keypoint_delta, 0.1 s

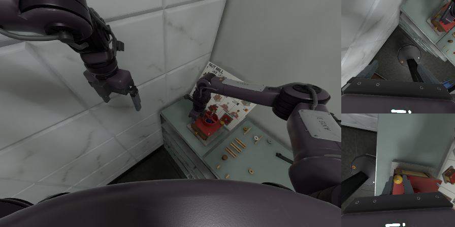R 151 625 393, 0 100 0, 61 0 79, 25. L -163 303 257, 0 100 0, 95 0 -30, 110. Base. Camera 744, 0 82 57, 100 0 0

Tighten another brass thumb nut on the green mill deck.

R500500500509499525490500473 L500500499501500501501499501 B500500500
